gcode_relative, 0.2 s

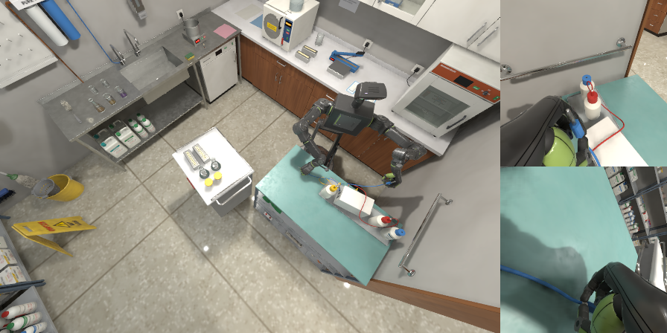R 485 -172 15, -31 -29 -90, 92 -33 -21, 0, tips 16 35 106, 19 52 109, 7 44 63, -10 43 56, -22 41 52. L 553 301 348, 39 -30 -87, -36 -92 16, 0, tips 16 -38 105, 19 -53 108, 7 -45 63, -10 -43 56, -22 -41 51. Base. Camera 1235 -370 1513, -38 -14 -91, -37 93 1

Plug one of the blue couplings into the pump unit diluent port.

T1 G91 G1 X7.0 Y-2.6 Z-7.2
